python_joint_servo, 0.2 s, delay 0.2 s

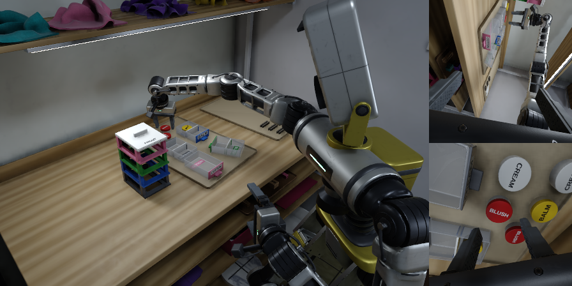R joints 99 66 -109 46 -95 85 -88, 430 -656 76, -10 -24 -97, 93 -37 0, 58. L joints 4 20 -21 139 -99 69 -128, 265 -27 146, 0 -99 -17, 0 -17 99, 110. Torso joints 331. Base. Camera 521 558 738, -21 -82 -53, -97 24 1
right.servo_j([1.726, 1.148, -1.900, 0.802, -1.655, 1.490, -1.533])
right.gripper.move(0.058)
left.servo_j([0.061, 0.349, -0.369, 2.426, -1.725, 1.203, -2.232])
left.gripper.move(0.110)
torso.move(0.331)
base.move(0.000, 0.000, 0.000)

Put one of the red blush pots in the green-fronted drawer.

right.servo_j([1.611, 1.138, -1.895, 0.789, -1.617, 1.385, -1.518])
